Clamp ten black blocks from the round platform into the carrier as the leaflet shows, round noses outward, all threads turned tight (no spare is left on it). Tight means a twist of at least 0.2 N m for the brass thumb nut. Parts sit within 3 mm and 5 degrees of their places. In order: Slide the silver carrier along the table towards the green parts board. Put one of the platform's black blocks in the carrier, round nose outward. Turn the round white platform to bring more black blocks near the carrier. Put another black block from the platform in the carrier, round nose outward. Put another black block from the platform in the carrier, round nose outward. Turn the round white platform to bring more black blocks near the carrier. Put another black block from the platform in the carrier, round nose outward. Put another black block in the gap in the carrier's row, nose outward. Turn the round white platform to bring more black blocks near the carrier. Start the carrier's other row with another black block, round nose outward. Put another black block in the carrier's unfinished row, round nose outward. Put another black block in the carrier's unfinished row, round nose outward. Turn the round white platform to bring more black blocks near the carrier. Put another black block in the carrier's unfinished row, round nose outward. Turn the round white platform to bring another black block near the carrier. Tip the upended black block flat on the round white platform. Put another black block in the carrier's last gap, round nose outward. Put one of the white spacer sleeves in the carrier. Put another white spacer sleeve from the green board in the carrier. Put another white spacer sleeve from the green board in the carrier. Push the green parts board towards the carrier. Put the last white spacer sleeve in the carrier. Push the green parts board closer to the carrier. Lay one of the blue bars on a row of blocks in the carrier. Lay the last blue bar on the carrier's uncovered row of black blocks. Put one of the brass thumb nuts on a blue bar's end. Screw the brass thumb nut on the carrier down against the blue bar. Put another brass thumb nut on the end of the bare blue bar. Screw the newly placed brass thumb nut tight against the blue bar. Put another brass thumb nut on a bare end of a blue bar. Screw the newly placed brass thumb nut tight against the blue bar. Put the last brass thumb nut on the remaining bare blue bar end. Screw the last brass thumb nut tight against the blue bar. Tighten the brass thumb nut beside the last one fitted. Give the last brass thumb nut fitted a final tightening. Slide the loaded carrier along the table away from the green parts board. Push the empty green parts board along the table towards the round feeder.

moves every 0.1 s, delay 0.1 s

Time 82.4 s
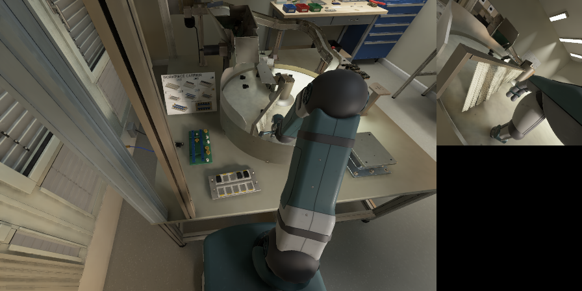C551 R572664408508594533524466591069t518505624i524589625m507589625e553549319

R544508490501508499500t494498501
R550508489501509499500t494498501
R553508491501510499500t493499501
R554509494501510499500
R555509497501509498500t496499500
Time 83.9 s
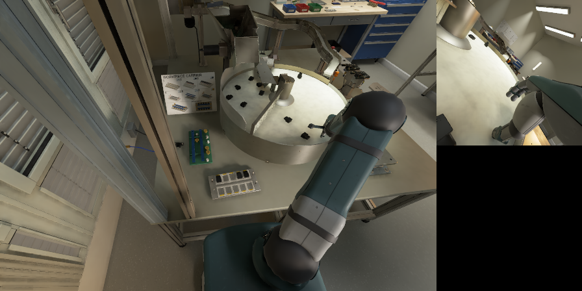C551 R637663406519595526556468576070t514504624i524589625m507589625e578560319

R501476498t500501500
R501484499t499502500
hold
hold
hold
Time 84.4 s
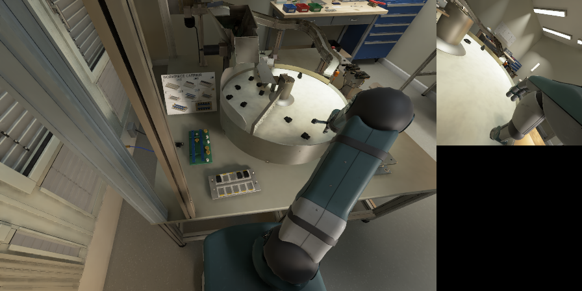C551 R638656406520594527556466576071t516503624i524589625m507589625e576556316

R492500497499499501500
R482500495498498501500
R472499493496497502500
R464498492495496503500
R461498491494495504500
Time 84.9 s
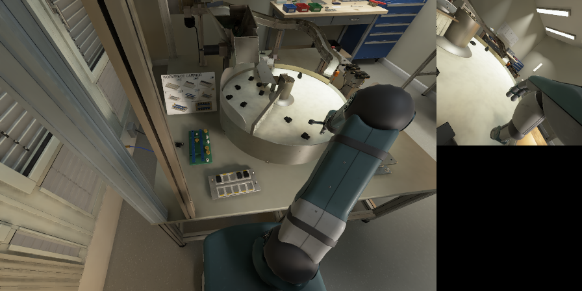C551 R631656404518595525554469578070t516503624i524589625m507589625e573554314

R463499491494495504500
R471500493496496503500
R480500496497497502500
R489500498
hold
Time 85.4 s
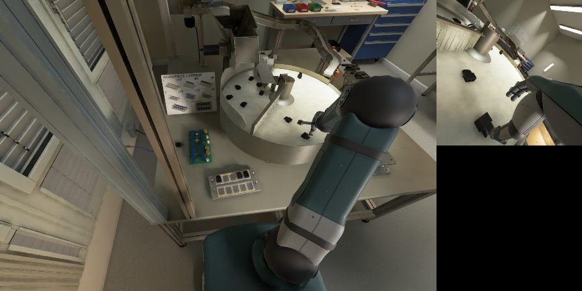C551 R615655400511598519550478584070t516503624i524589625m507589625e566548311

hold
hold
hold
R500510500
R500521500
R501523500
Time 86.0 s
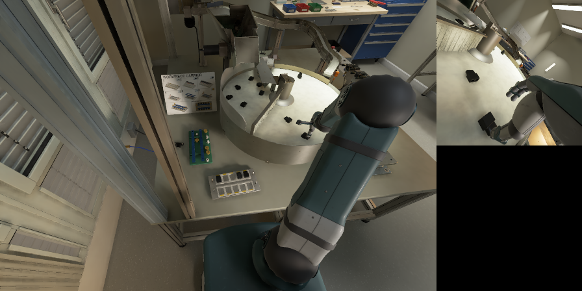C551 R614656400511598518549479584070t516503624i524589625m507589625e566548312

R503518502
R508510502500501500500
R514503503500502500500
R517500505500503500500
R517500507
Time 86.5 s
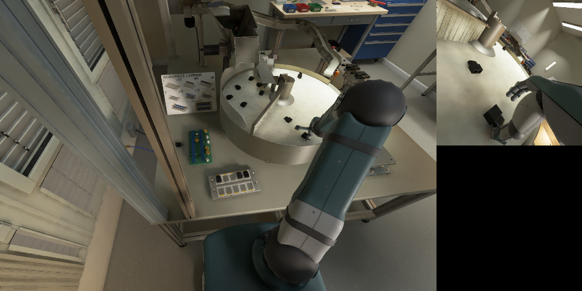C551 R617664401511598518551479584070t516503624i524589625m507589625e569553316

R515500509500502500500
R514500511
R512500513
R509500514
R505500516500499500500
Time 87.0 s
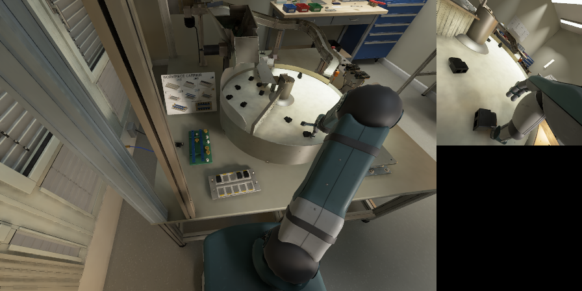C551 R625664406511598517553479582070t516503624i524589625m507589625e573557318

R502500517
R500500518500498500500
R498500517
R497498512501499500500
R498496506
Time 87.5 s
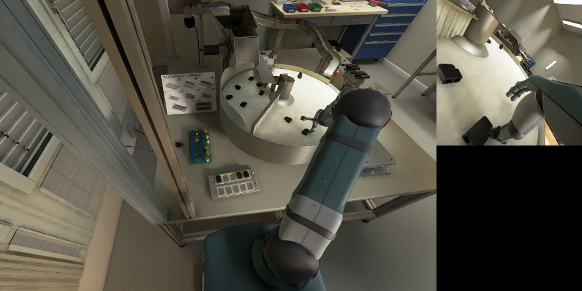C551 R626664415510598517551480584070t516503624i524589625m507589625e574562322

R500490502
R500485499499500500500
R495487495496500502500
R489492490494500505500
R482497485491501508500
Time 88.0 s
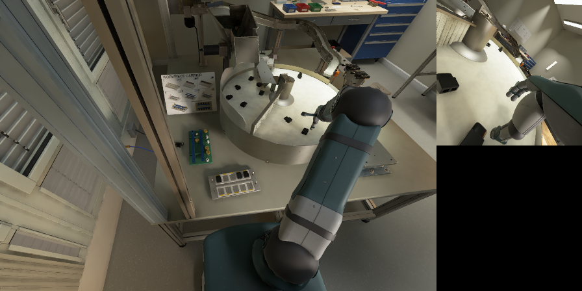C551 R625659416509598516551482584070t516504624i524589625m507589625e572560321

R478499482488501509500
R480500484489501508500
R485499489492500506500
R492500495495500504500
hold
